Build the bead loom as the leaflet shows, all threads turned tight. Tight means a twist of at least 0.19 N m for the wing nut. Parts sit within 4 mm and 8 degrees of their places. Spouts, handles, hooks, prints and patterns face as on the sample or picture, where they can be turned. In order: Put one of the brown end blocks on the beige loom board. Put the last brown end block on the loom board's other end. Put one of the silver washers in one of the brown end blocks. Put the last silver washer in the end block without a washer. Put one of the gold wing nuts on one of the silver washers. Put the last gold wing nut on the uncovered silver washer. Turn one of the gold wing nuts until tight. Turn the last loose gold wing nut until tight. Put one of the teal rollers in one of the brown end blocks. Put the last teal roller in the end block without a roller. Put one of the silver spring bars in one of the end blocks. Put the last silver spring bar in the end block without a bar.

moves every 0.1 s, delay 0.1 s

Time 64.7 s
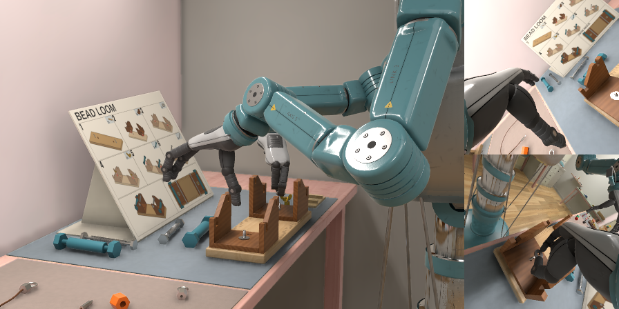C512 R524608651500600500505500400007t517531607i518561609m506545562e587554693 L485585572482598511584521450096t515524616i521383618m504382619e550556492

R498509499
R499508499
R500507500
R500505500
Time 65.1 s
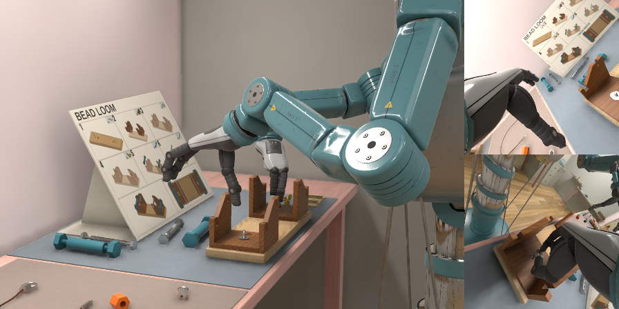C512 R524612651500600500505500400007t517531607i518561609m506545562e586555692 L485585572482598511584521450096t515524616i521383618m504382619e550556492

R500504500
R500504500
hold
R500501500
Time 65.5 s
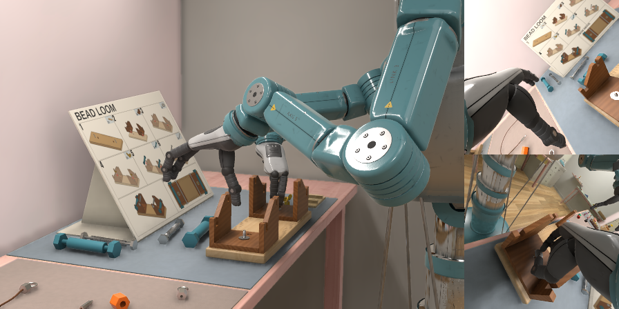C512 R523613651500600500505500400007t517531607i518561609m506545562e586555692 L485585573482598511584521450096t515524616i521383618m504382619e550556492

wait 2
R500504500
R500507500
R501507500
R500505500
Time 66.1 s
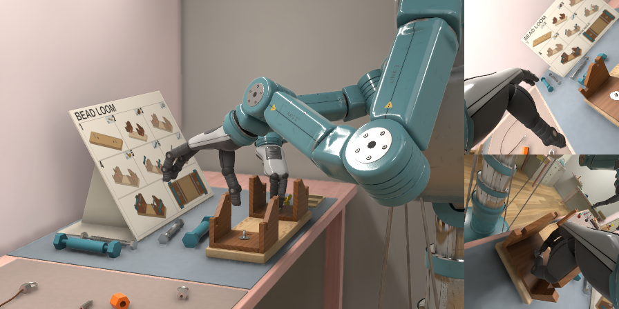C512 R523615651500600500505500400007t517531607i518561609m506545562e586555691 L485585572482598511584521450096t515524616i521383618m504382619e550556492

R500503500
hold
hold
Rt500504498i501495498
Rt500501499i500498499
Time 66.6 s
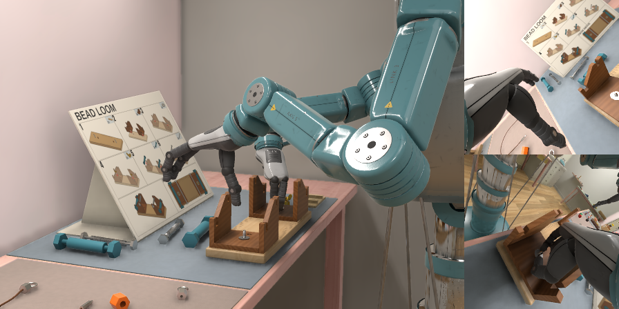C512 R523616651500600500505500400007t517531607i518561609m506545562e586556691 L485585573482598511584521450096t515524616i521383618m504382619e550556492

Rt500499500i500501500
Rt500498500i500502500
Rt500497500i500503500
Rt499495500i499506500m500499503
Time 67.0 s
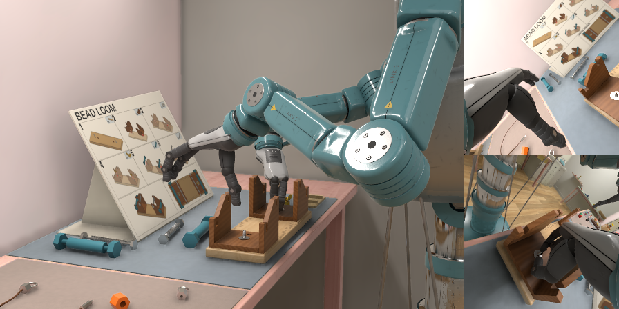C512 R524616651500600500505500400010t517529607i518563609m506545562e586556691 L485585573482598511584521450096t515524616i521383618m504382619e550556492

Rt500494501i499507499m500498507
Rt499496500m500499509
Rt500498499m500499507
Rt500500499m500500505
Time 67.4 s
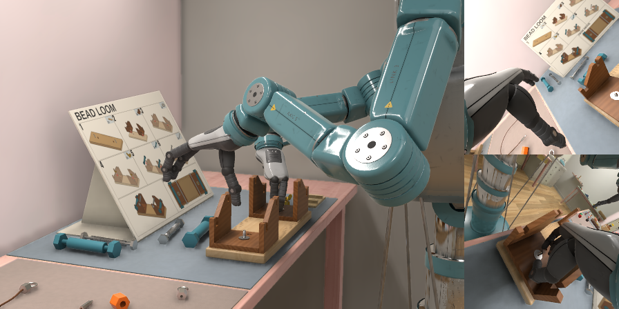C512 R524616651500600500505500400017t517524607i517569608m506543571e586556691 L485585573482598511584521450096t515524616i521383618m504382619e550556492

Rm500500503
hold
hold
R500493500t500501500i500499500
R500485500500501500500t500503499i500497499m500500499
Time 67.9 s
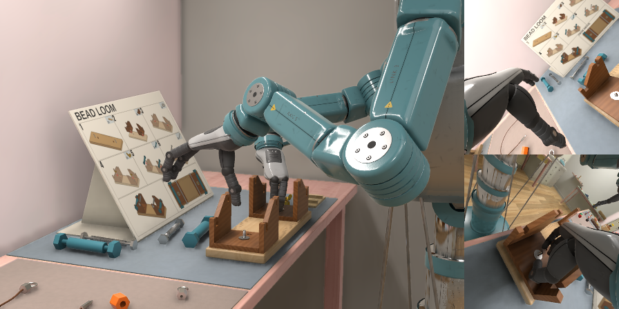C512 R524616651500600500505500400017t517524607i517569608m506543574e586555691 L485585573482598511584521450096t515524616i521383618m504382619e550556492

R500475500500506500500t500502500i500498500m500500501
R500468501500511500500i500499499
R502466508500515500500t500503499i500497499m500500499
R504471516499518500500t500499500i500499500m500501500e519491521
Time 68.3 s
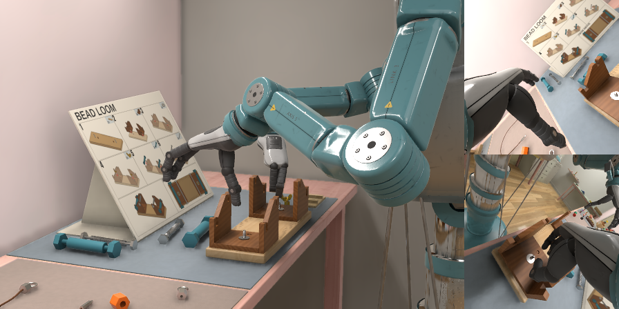C512 R524605652500600501495501400014t517526606i517567607m506543574e590553696 L485585573482598511584521450096t515524616i521383618m504382619e550556492

R505482526499519500500t500501500i500498500m500500499
R506493534500520500500i500501501m500500501
R507500538500520500500
R507501539500520500500
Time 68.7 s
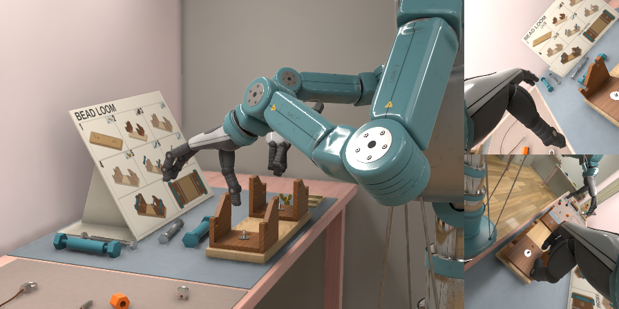C512 R526599663500600501467500405012t517527606i517566608m506543574e601550704 L485585573482598511584521450096t515524616i521383618m504382619e550556492

R508500539500519500500
R508500539500519500500
R507501538500520500500
R507503536500520500500
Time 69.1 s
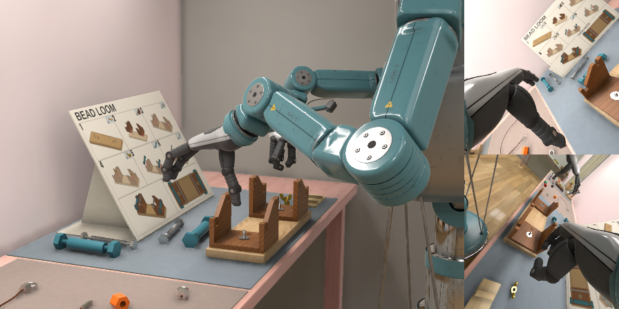C512 R529599679500600500442500418012t517528606i517567608m506543574e612547709 L485585573482598511584521450096t515524616i521383618m504382619e550556492

R505509528500517500500
R504517519500515500500
R502527510500514500500
R501532505501513500500
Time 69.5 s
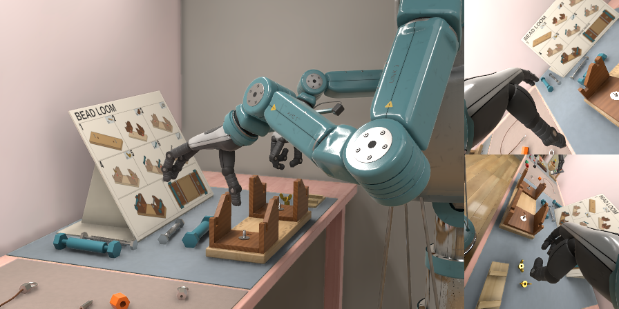C512 R531604690500600500424500435012t517528606i517567608m506543574e619547709 L485585572482598511584521450096t515524616i521383618m504382619e550556492

R500530501501511500500
R500523500500508500500
R500513500500505500500
hold
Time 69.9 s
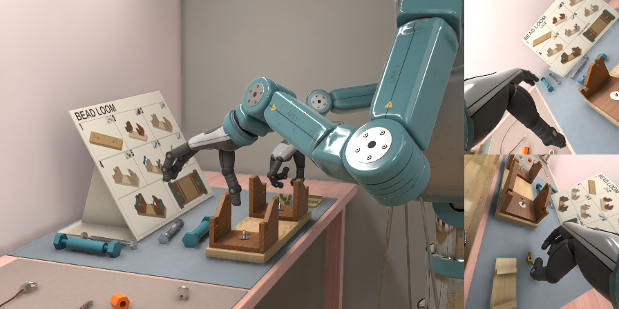C512 R532615690500600500416500446012t517528606i517567608m506543574e620551706 L485585572482598511584521450096t515524616i521383618m504382619e550556492

hold
hold
hold
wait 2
R500507500
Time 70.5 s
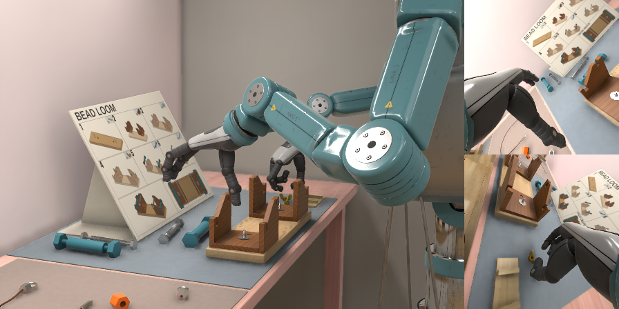C512 R531615690500600500415500447012t517528606i517567608m506543574e620551706 L485585573482598511584521450096t515524616i521383618m504382619e550556492

R500513500
R500517500
R500517500
R500515499
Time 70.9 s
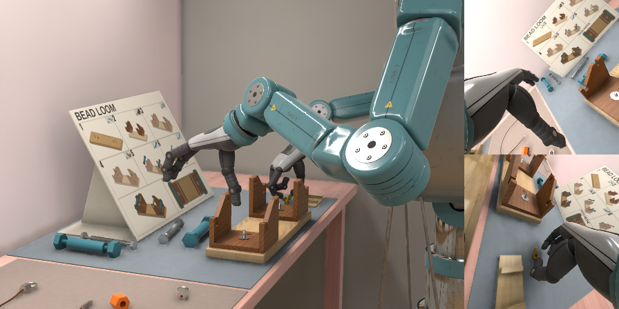C512 R531620690500600500415500447012t517528606i517567608m506543574e619552705 L485585573482598511584521450096t515524616i521383618m504382619e550556492

R500510500
R500505500
hold
hold
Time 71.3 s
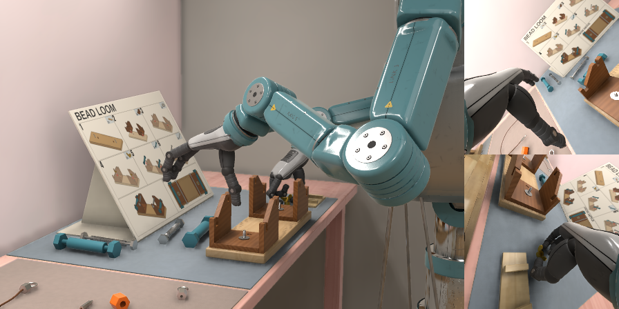C512 R531624690500600500415500447012t517528606i517567608m506543574e618554703 L485585573482598511584521450096t515524616i521383618m504382619e550556492

hold
Rt501505500i501495500
hold
Ri500495500
Rt500502500i500495500
Ri500495500
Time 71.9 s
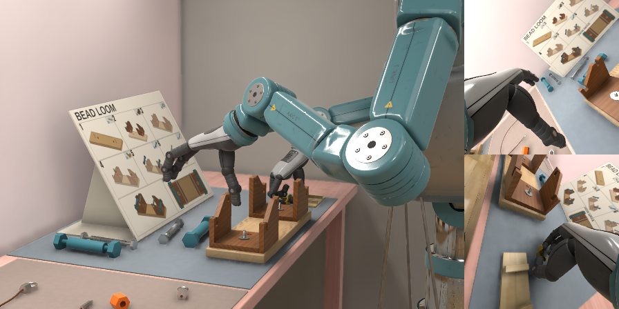C512 R531624690500600500415500447006t518532606i518562608m506543574e618554703 L485585573482598511584521450096t515524616i521383618m504382619e550556492

Rt500501500i501495500
Ri500499500
Rt500500499i500498499m500500499
Rt500503498i500497498m500500497
